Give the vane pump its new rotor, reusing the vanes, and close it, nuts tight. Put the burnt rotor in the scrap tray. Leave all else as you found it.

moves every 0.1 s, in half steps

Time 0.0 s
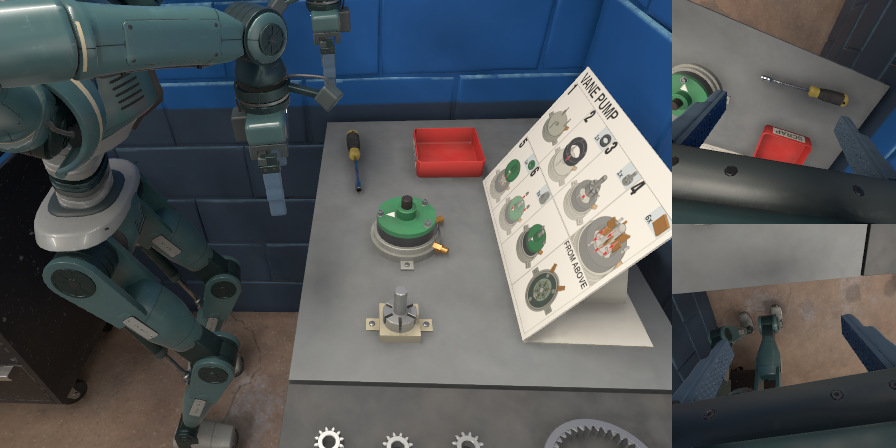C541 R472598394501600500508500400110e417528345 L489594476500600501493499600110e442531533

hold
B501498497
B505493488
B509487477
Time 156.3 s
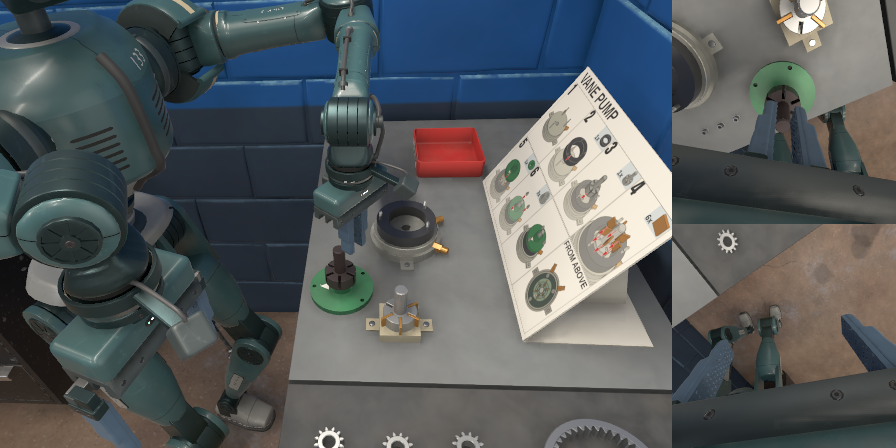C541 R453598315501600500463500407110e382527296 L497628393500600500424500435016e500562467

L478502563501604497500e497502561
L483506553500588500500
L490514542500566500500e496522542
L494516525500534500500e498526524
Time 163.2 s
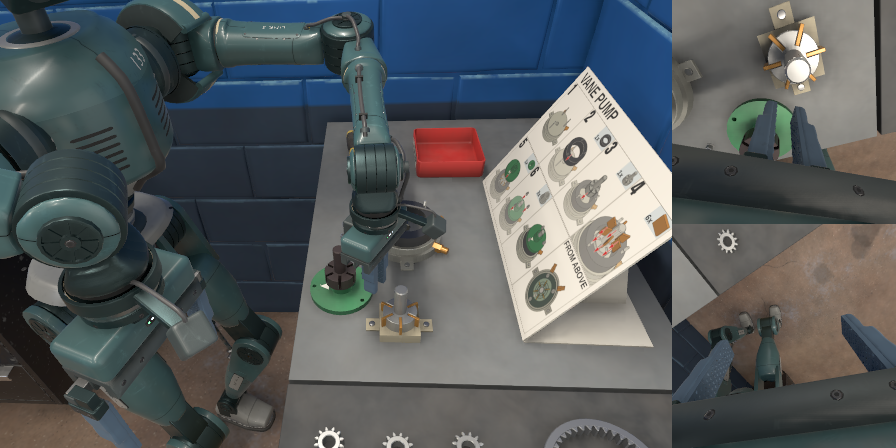C541 R453598316501600500463500407110e382527296 L506637381500600500443500418018e499569455

L512464491500488500500
L530486478500468500500
L546496468500450500500
L537502474501458502500
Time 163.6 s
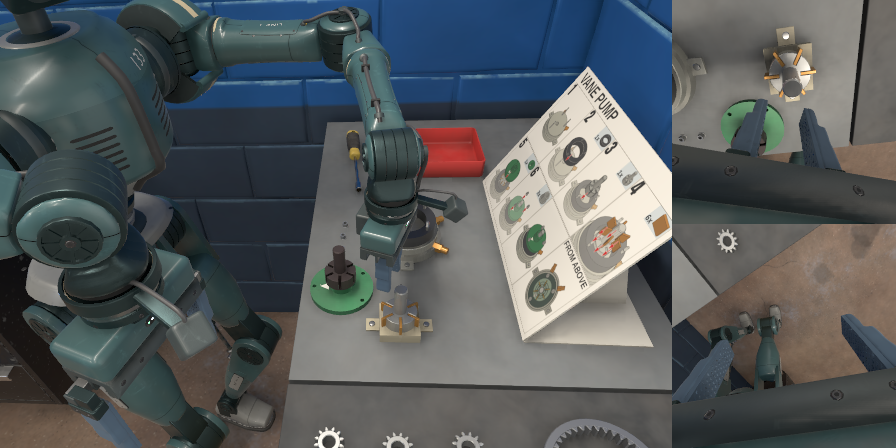C541 R453598316501600500463500407110e382527296 L512632377500600500464500407034e498568450

L522500484500474500500
L510500492500488500500
hold
hold
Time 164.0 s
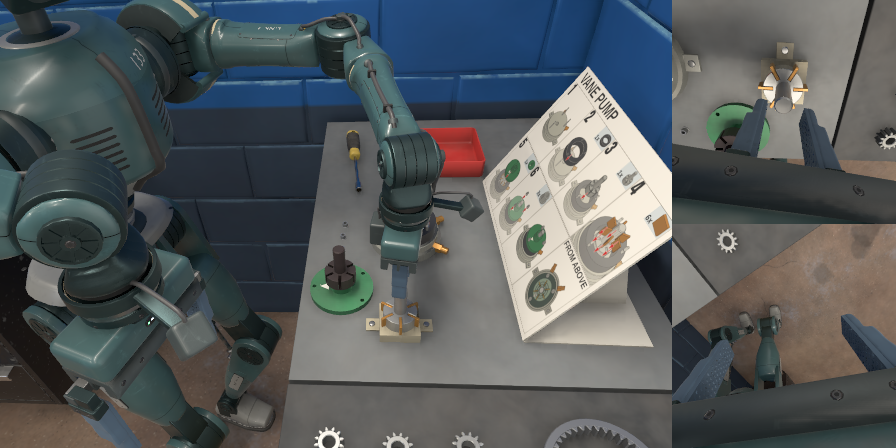C541 R453598315501600500463500407110e382527296 L515632374500600500475500403034e497568446

hold
L503506501
L503512501
L502514499
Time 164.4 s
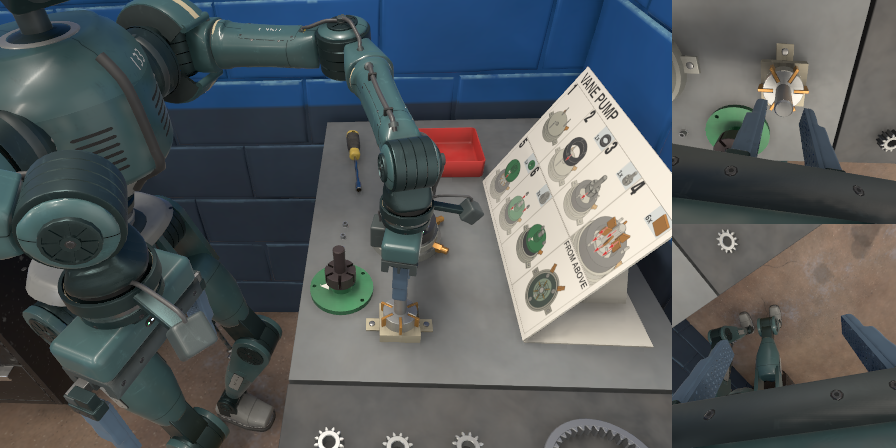C541 R453598315501600500463500407110e382527296 L516634374500600500475500403034e498569447

L502514499
L500514500
L501516502
L500524500
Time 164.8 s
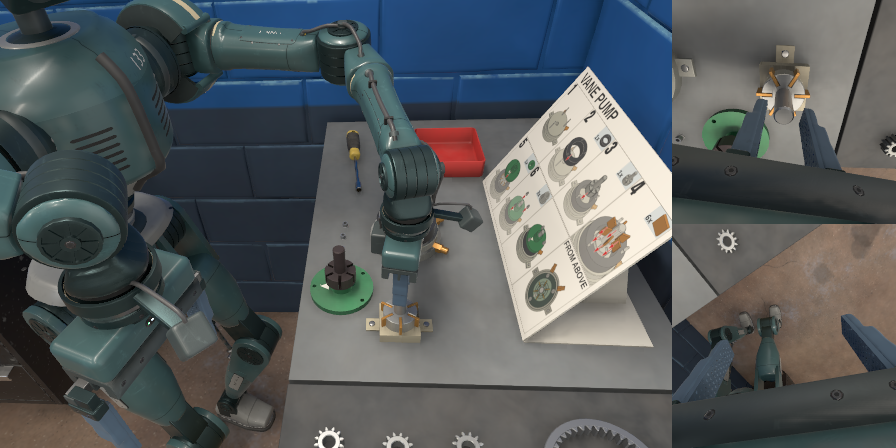C541 R453598315501600500463500407110e382527296 L516637374500600500475500403034e497571446

L500532500
L500528500
L500518500e499504498
Le499498498
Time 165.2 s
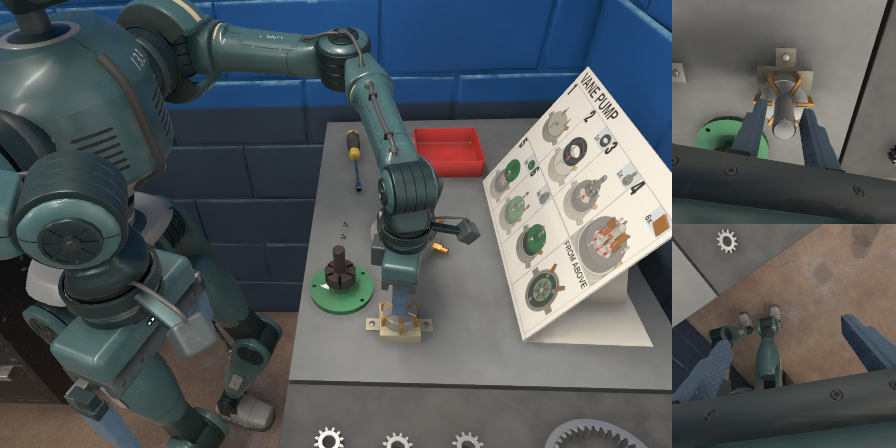C541 R453598316501600500463500407110e382527296 L516643374500600500475500403034e497574446

hold
L500500500500498500466
hold
hold
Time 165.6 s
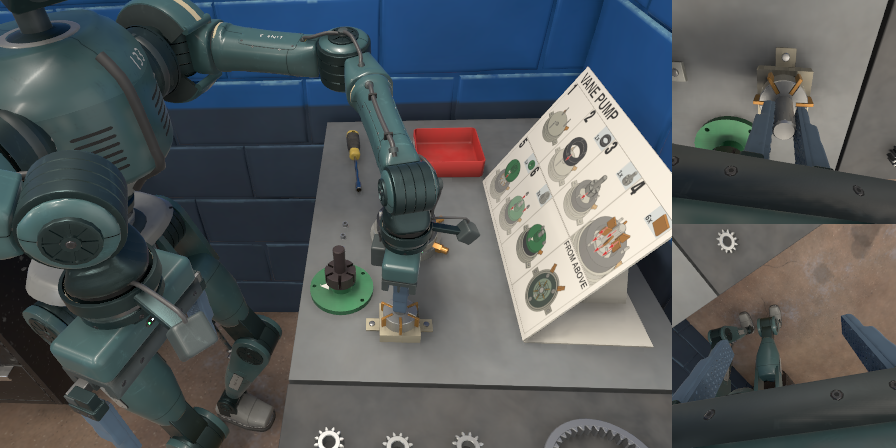C541 R453598316501600500463500407110e382527296 L516642374500600500476500403020e497573446

hold
hold
hold
L500494500
L500482500
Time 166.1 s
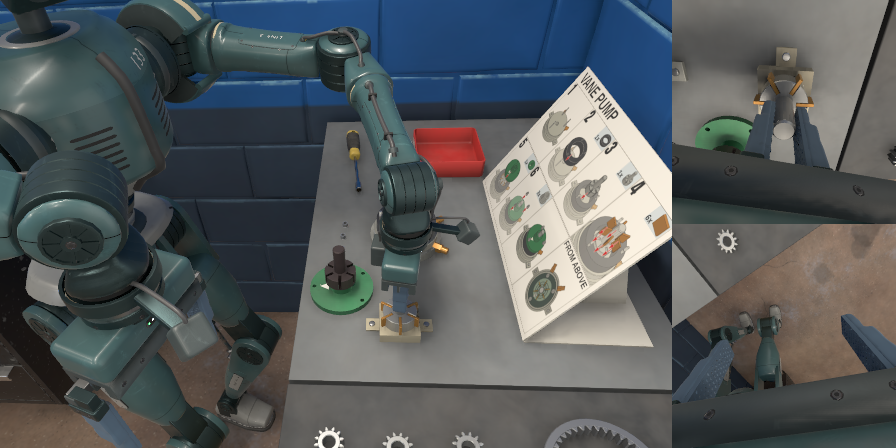C541 R453598315501600500463500407110e382527296 L516642374500600500475500403020e497573445

L501454502
L501430504
L502416518
L506424538499498498500e507454542
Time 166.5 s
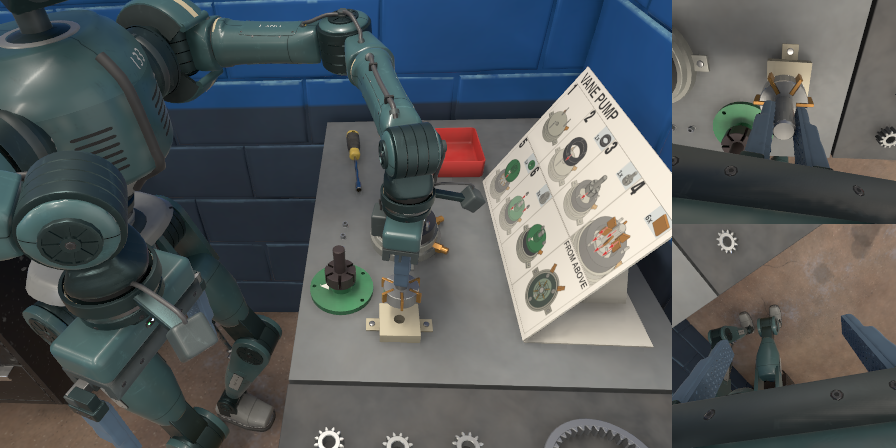C541 R453598315501600500463500407110e382527296 L516628377500600500476500403020e498567449

L511450564499494498500e509464565
L512478585500492500500e509482582
L515492599501492502500e506496592
L518496606500492500500e499496601
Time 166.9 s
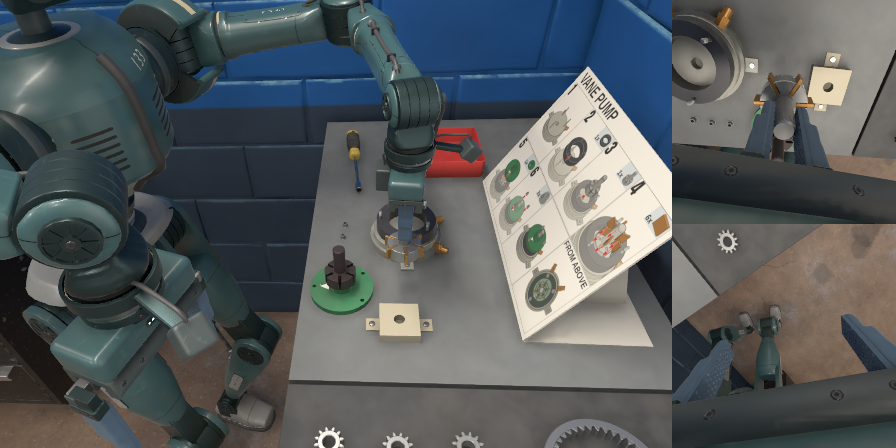C541 R453598315501600500463500407110e382527296 L519623397500600500482500402019e500563466

L517498609500490500500e491498603
L516496607500490500500e486500595
L514496597500492500500e483502581
L511498583502494499500e481502569
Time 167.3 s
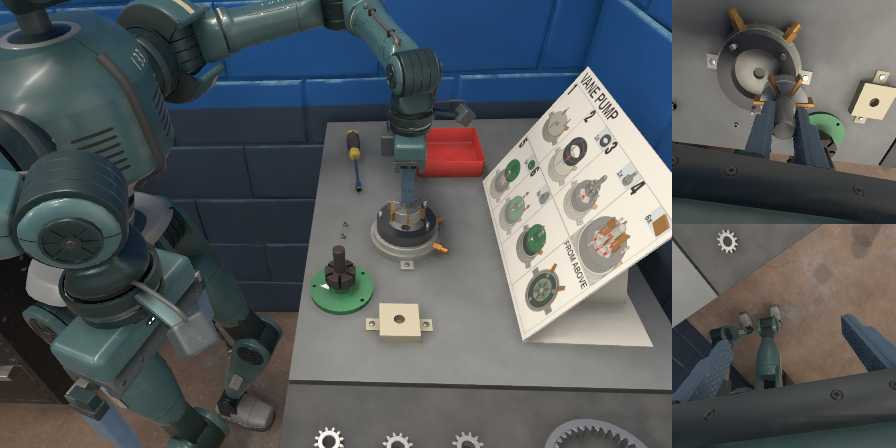C541 R453598316501600500463500407110e382527296 L522624419500600499488499401019e497563488

L509496560502494499500e484498549
L506496538
L502496518
L500500506
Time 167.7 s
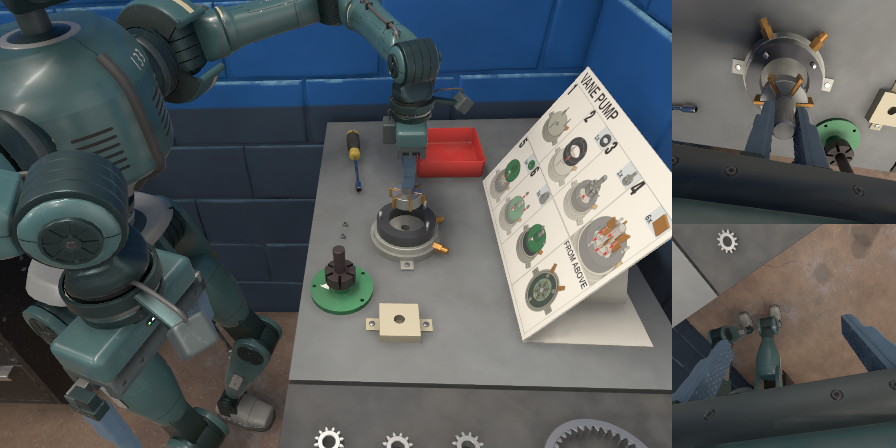C541 R453598316501600500463500407110e382527296 L523624427501600500490500400019e494563495

L500512500
L499526498
L499532498
L500528500
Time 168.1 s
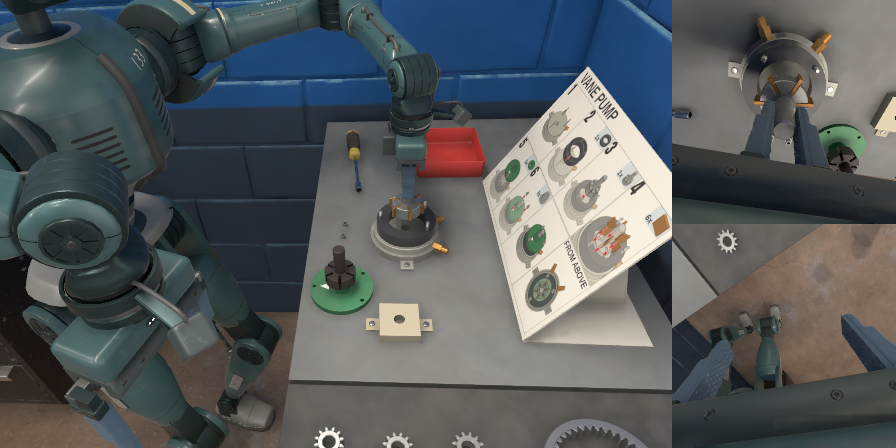C541 R453598316501600500463500407110e382527296 L523630427501600500490500400019e494565495

L500516500
hold
hold
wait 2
L500502500
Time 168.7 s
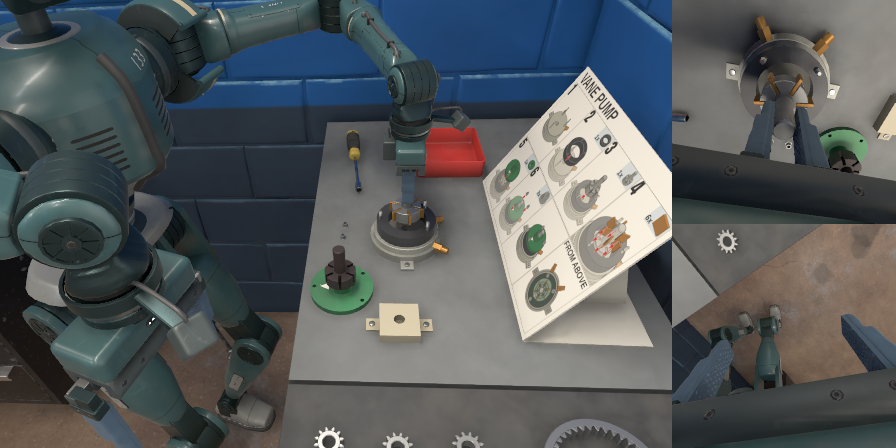C541 R453598316501600500463500407110e382527296 L523632427501600500490500400019e494566495

L502510499
L502512499
L501508497
L499506498
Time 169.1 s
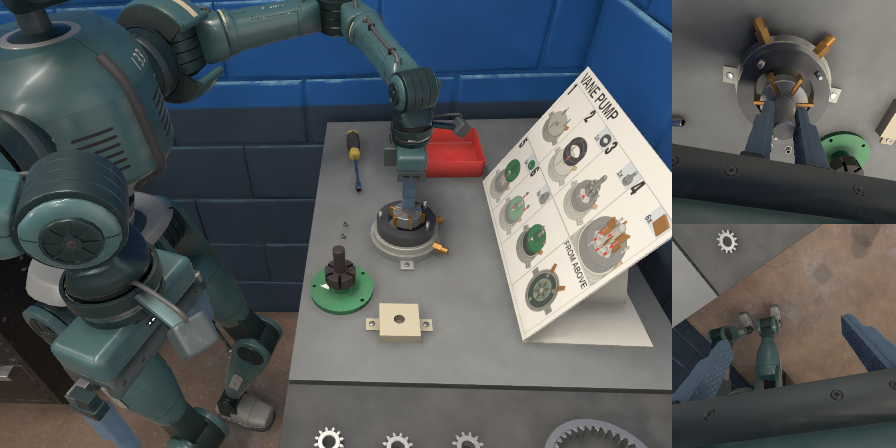C541 R453598316501600500463500407110e382527296 L524635426501600500490500400019e495568495

L500506500
L498504501
L498502501
L498504501
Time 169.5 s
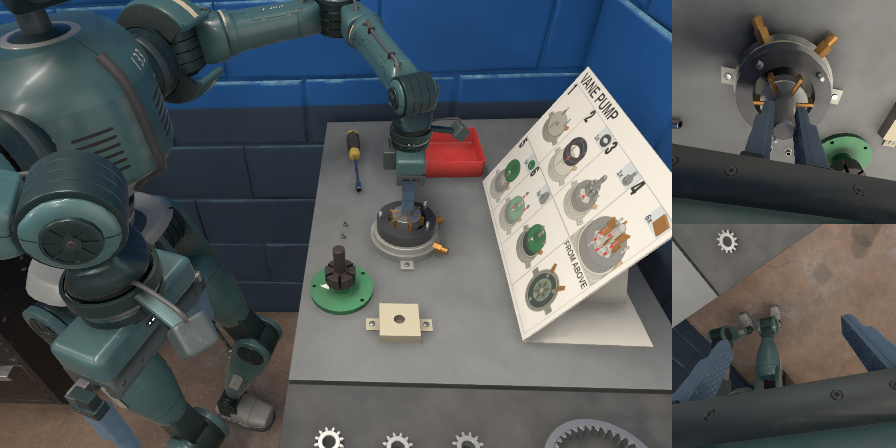C541 R453598315501600500463500407110e382527296 L523636426501600500490500400019e495569494

L500506500
L500508500
L500508500
L500506500
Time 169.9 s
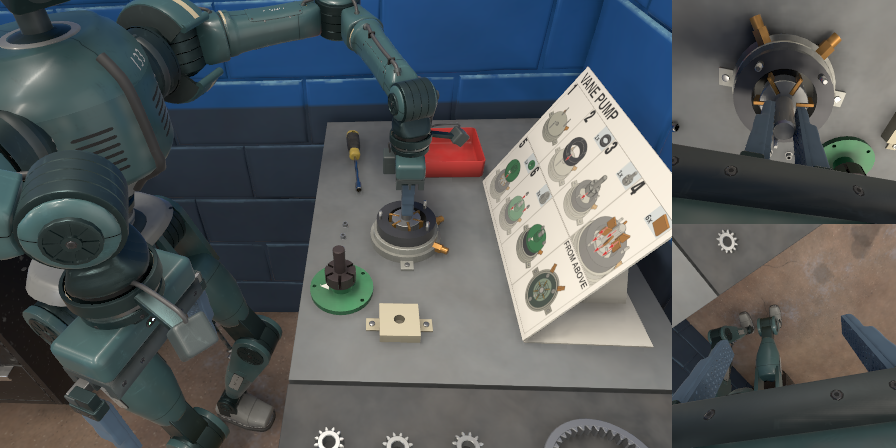C541 R453598315501600500463500407110e382527296 L523639427500600500490500400020e495570494

L500504500
L500502500
hold
hold
L500504500498500501515
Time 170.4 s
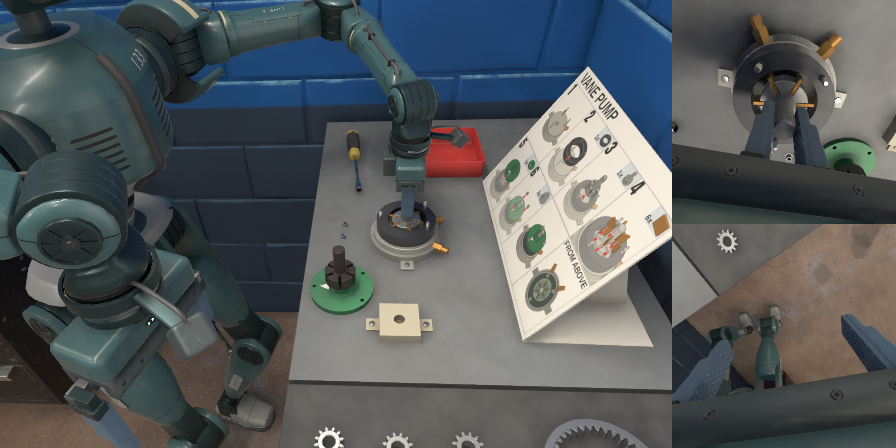C541 R453598315501600500463500407110e382527296 L523639426500600500490500400019e495570494

hold
L500502500
hold
L500488500
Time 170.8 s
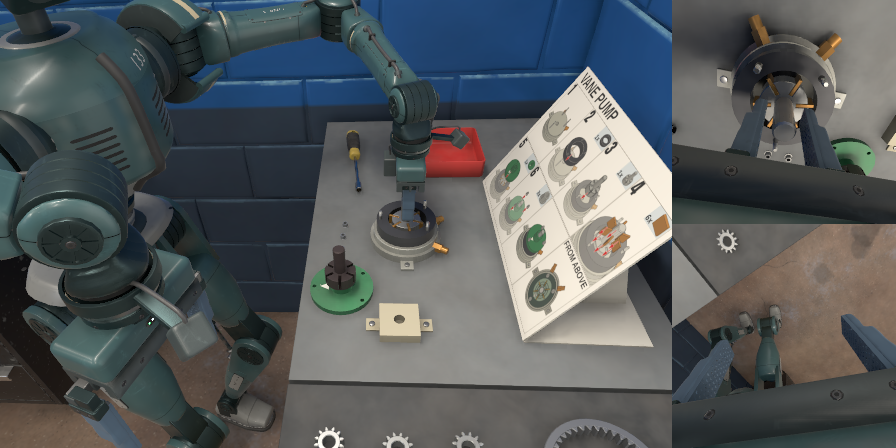C541 R453598315501600500463500407110e382527296 L524640426500600499490499400034e495570494

L498468501e499482503
Re499502498 L498454501e499474503
L500452500
L494464496
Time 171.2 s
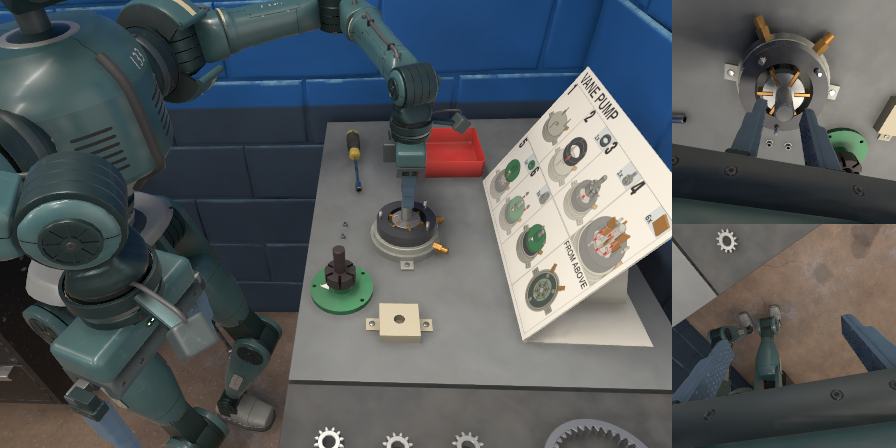C541 R453598315501600500463500407110e382528295 L523631426500600499490499400034e494566495

L486482486
L471496472
L456500454
L442500440
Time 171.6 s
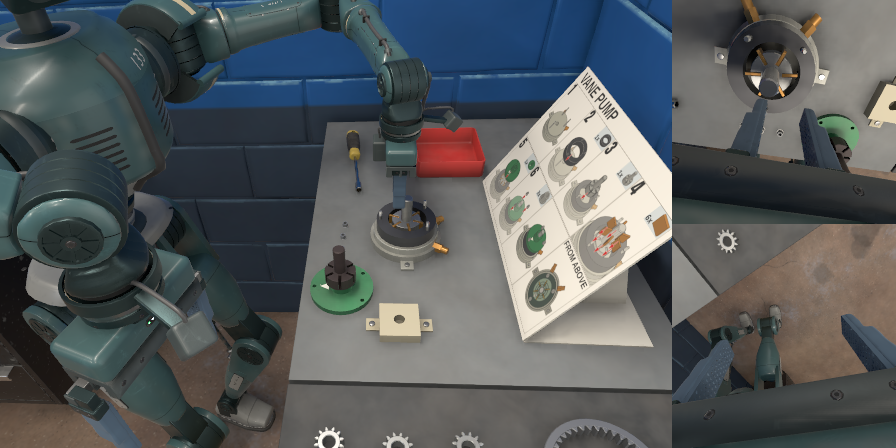C541 R453598316501600500463500407110e382528295 L517629420500600499490499400034e495565492

L430500430e515492448
L422500426e515488435
L422500426
L431500434501500502500
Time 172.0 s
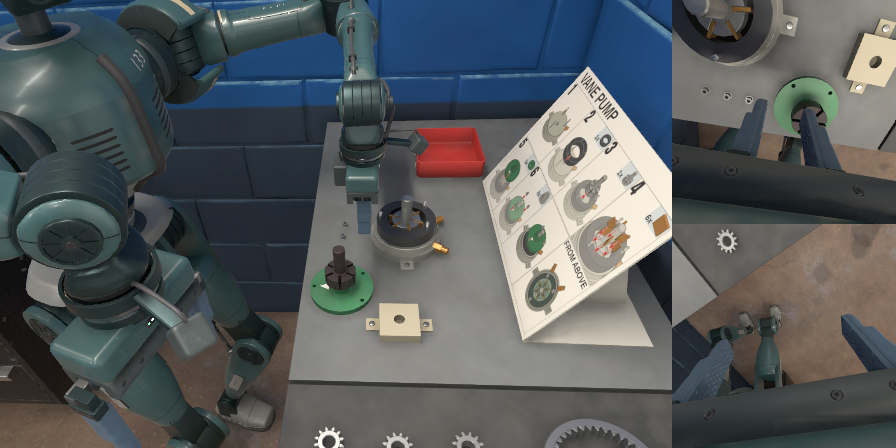C541 R453598315501600500463500407110e382528295 L501629404501600500490500400034e499564479

L444500446
L460500461
L477500477
L490500489
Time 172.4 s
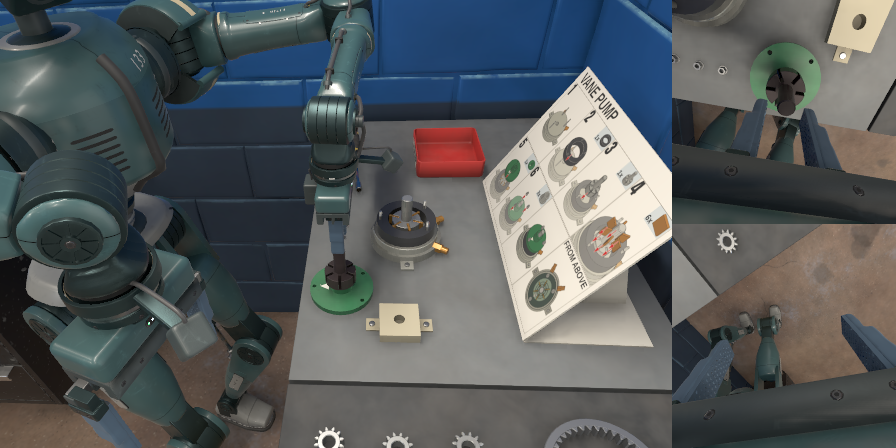C541 R453598315501600500463500407110e382528295 L492629395500600500490500400034e500564469

hold
hold
hold
L500506500
L503512501
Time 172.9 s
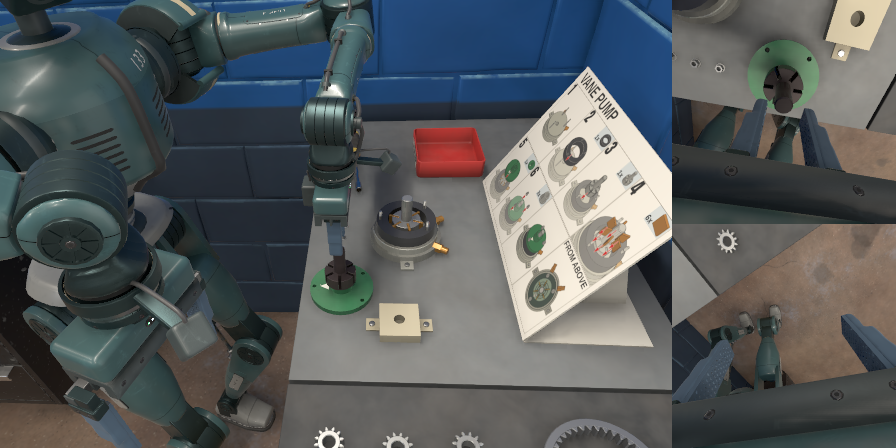C541 R453598315501600500463500407110e382528295 L492629395500600500490500400034e500564468

L503514501
L503514501
L500516500
L500518500
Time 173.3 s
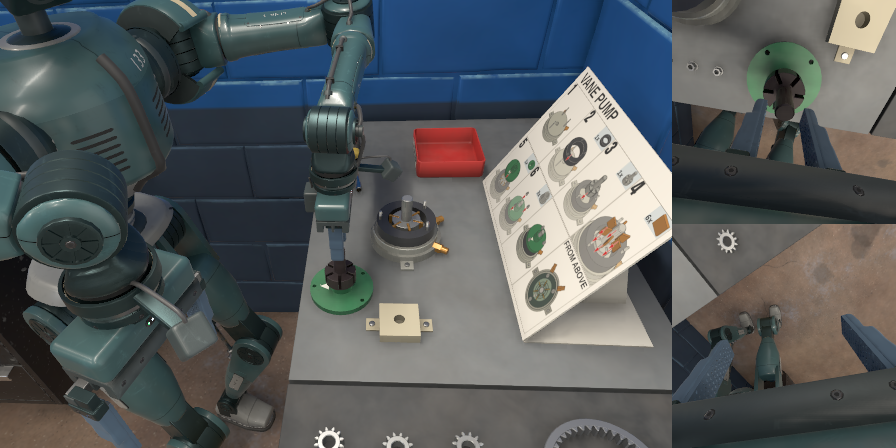C541 R453598315501600500463500407110e382528295 L492633395500600500490500400034e500566468

L499524498
L500530500
L500528500
L502518499e501504496
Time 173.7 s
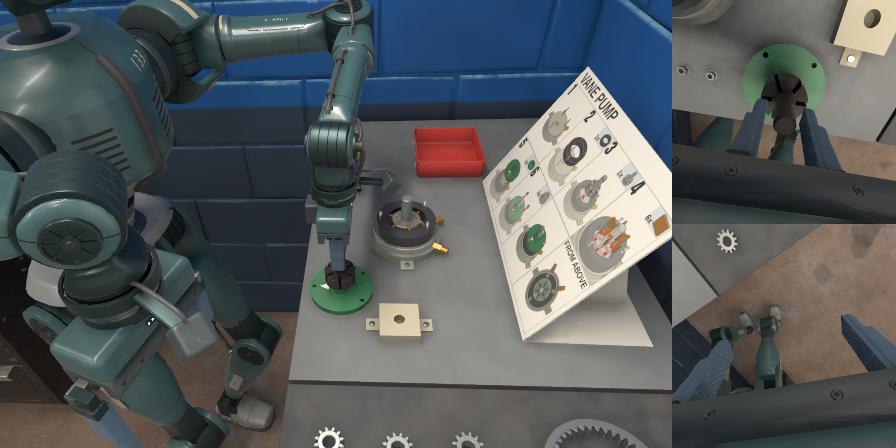C541 R453598315501600500463500407110e382528295 L492638395500600500490500400034e500569468

L500508500e500496500
hold
hold
L502498499500500500466
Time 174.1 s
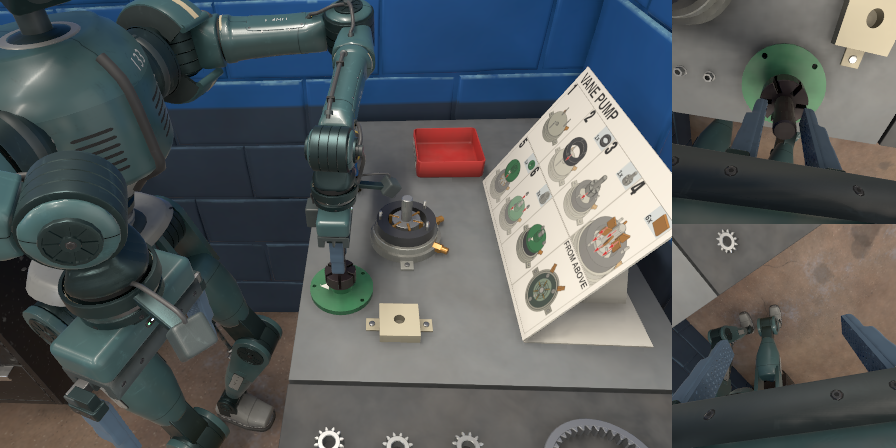C541 R453598315501600500463500407110e382528295 L492640395500600500490500400034e500569468

hold
hold
hold
hold
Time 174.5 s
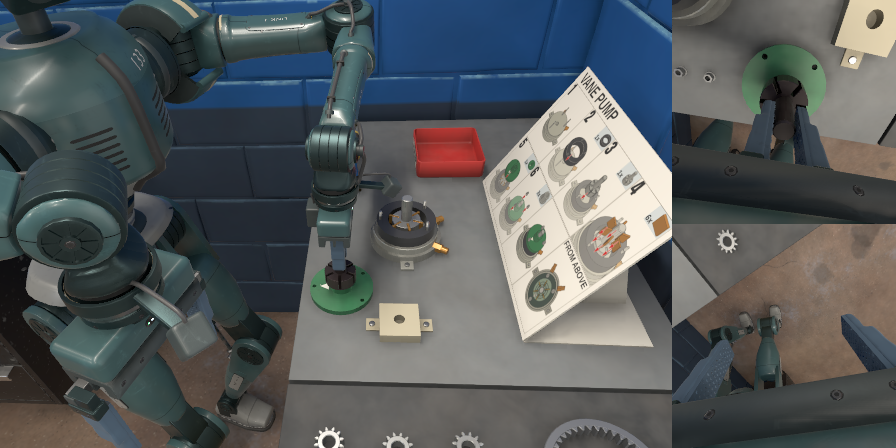C541 R453598315501600500463500407110e382528295 L492640395500600500490500400020e500569468

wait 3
L500492500
L500482500
L500456500
L500430500
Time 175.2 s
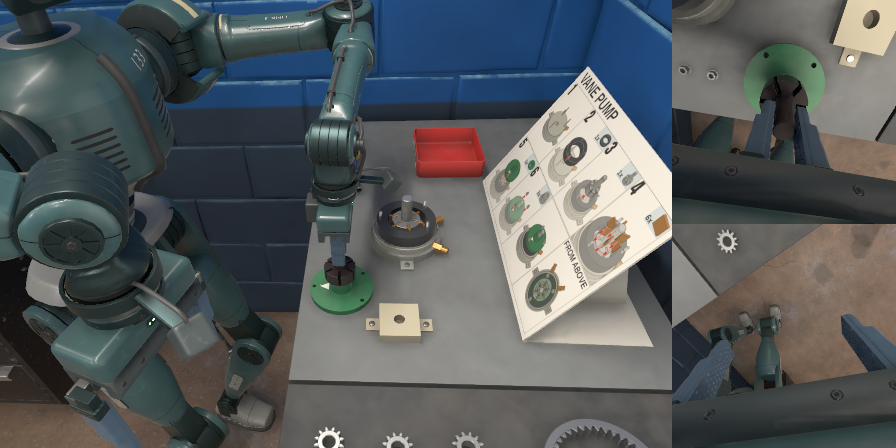C541 R453598315501600500463500407110e382528295 L492635395500600500490500400020e500567468

L504410505499498498500
L508408516500496500500
L519432535500492500500e492466537
L532462552500488500500e491480557
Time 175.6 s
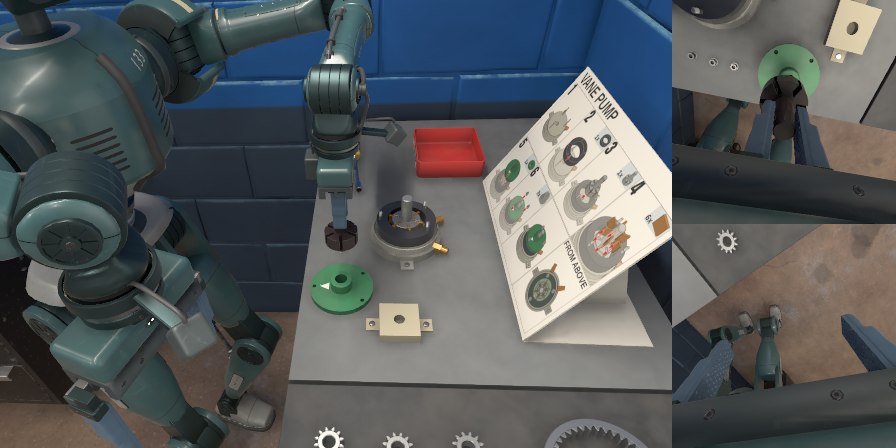C541 R453598315501600500463500407110e382528295 L494618399500600500494500400020e499559474

L545482571500482500500e488494572
L553492585500478500500e483500581
L557498592500476500500
L558498594500476500500
